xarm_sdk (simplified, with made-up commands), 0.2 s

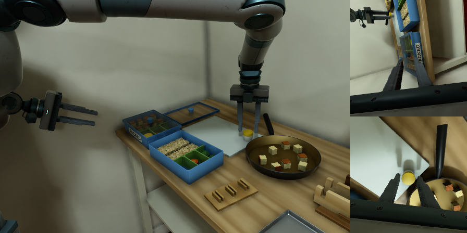R 418 -712 59, 1 0 -100, -32 -95 0, 46. L 375 -139 158, 42 -79 -44, -25 37 -89, 30. Base. Camera -441 -532 512, 91 10 -41, 7 -99 -9
right.set_servo_cartesian([418.5, -712.0, 59.5, -179.9, -0.3, -18.8])
right.set_gripper_position(304)
left.set_servo_cartesian([375.4, -138.8, 157.6, -116.4, -2.3, -150.9])
left.set_gripper_position(199)
base.move(0.0, 0.0, 0.0)

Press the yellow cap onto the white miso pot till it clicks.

right.set_servo_cartesian([418.5, -711.4, 63.0, -179.9, -0.2, -18.8])
left.set_servo_cartesian([375.1, -138.8, 157.5, -116.4, -2.3, -150.9])
